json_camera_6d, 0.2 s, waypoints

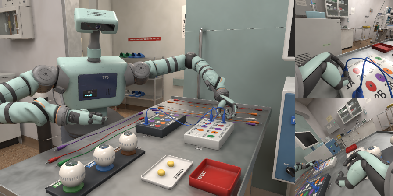R -142 63 767, 75 6 66, 64 21 -74, 10, tips 15 23 91, 15 55 91, 5 37 62. L 309 83 927, -44 82 -37, -75 -11 65, 1, tips 17 -29 91, 15 -48 91, 5 -38 53. Base. Camera 1194, 0 -98 -21
{"right": {"position": [-0.142, 0.063, 0.767], "rotation": [0.185, -0.976, -0.113, 0.641, 0.208, -0.739], "gripper": 0.010, "thumb": [0.015, 0.023, 0.091], "index": [0.015, 0.055, 0.091], "middle": [0.005, 0.037, 0.062]}, "left": {"position": [0.309, 0.083, 0.927], "rotation": [-0.492, -0.560, -0.666, -0.754, -0.109, 0.648], "gripper": 0.001, "thumb": [0.017, -0.029, 0.091], "index": [0.015, -0.048, 0.091], "middle": [0.005, -0.038, 0.053]}, "base": [0.000, 0.000, 0.000]}

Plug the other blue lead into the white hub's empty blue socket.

{"right": {"position": [-0.142, 0.063, 0.767], "rotation": [0.188, -0.976, -0.106, 0.641, 0.204, -0.740], "gripper": 0.010, "thumb": [0.015, 0.023, 0.091], "index": [0.015, 0.055, 0.091], "middle": [0.005, 0.037, 0.061]}, "left": {"position": [0.309, 0.084, 0.927], "rotation": [-0.491, -0.561, -0.667, -0.753, -0.111, 0.648], "gripper": 0.000, "thumb": [0.018, -0.052, 0.074], "index": [0.021, -0.027, 0.074], "middle": [0.005, -0.038, 0.053]}, "base": [0.000, 0.000, 0.000]}
